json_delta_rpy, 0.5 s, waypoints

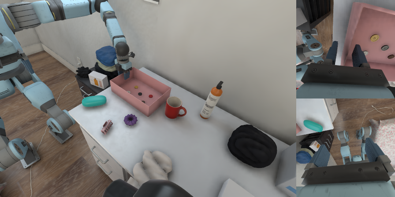R 507 64 337, 0 0 -100, 0 -100 0, 94. L 477 550 65, 0 0 -100, 100 0 0, 40. Camera 1071 37 644, -43 56 -71, 76 65 6

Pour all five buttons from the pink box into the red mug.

{"right": {"position": {"x": -0.2, "y": -0.1, "z": 0.1}}, "left": {"position": {"x": 0.0, "y": 0.1, "z": -17.9}, "rotation": {"roll": 0.0, "pitch": -0.2, "yaw": 0.0}}}
